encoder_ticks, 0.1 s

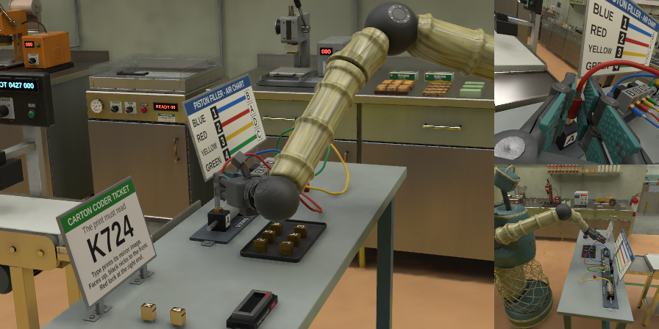R joints 114 -20 52 82 -122 -104 -46, 795 242 125, 83 -55 -13, -55 -83 -1, 13. Torso joints 537. Camera -44 1609 617, 48 -84 -27, -87 -49 -3
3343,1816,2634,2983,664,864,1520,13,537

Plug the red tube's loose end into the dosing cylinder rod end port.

3342,1811,2585,2996,600,880,1542,0,537
